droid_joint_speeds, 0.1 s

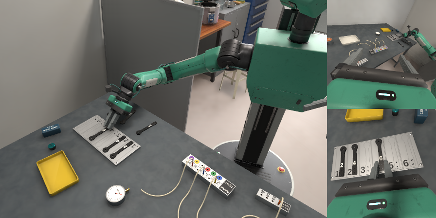R joints -24 54 43 112 -130 70 17, 473 -683 30, 65 -27 -71, -37 -93 0, 15. L joints 48 37 -25 140 -107 66 18, 450 56 261, 40 -87 -29, -90 -44 5, 110. Torso joints 532. Base. Camera 1104 -200 721, -74 -27 -62, -34 94 0

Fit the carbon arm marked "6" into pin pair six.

[0.00, 0.04, 0.09, 0.00, 0.07, 0.08, -0.03, 1.00, 0.00, 0.00, 0.00, 0.00, 0.00, 0.00, 0.00, 0.00, 0.000, 0.000, 0.000, 0.00]
